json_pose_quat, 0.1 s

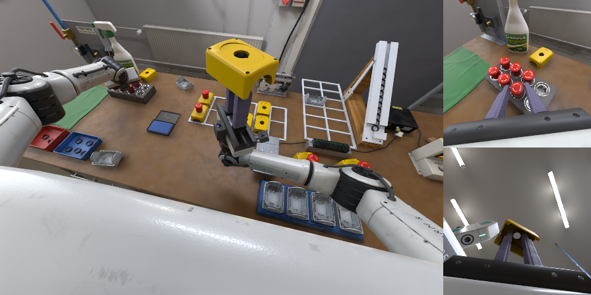R 361 35 428, 0 0 100, 87 50 0, 25. L 696 629 75, 53 48 -70, 67 -74 0, 42. Base. Head 13 57. Camera 138 15 546, 53 12 -84, 22 -98 0
{"right": {"position": [0.361, 0.035, 0.428], "rotation": [0.866, 0.000, 0.002, -0.500], "gripper": 0.025}, "left": {"position": [0.696, 0.629, 0.075], "rotation": [0.140, -0.861, -0.331, -0.361], "gripper": 0.042}, "base": [0.000, 0.000, 0.000], "head": [0.218, 1.000]}

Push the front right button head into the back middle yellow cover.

{"right": {"gripper": 0.015}, "left": {"position": [0.698, 0.631, 0.073], "rotation": [0.141, -0.860, -0.330, -0.362]}}
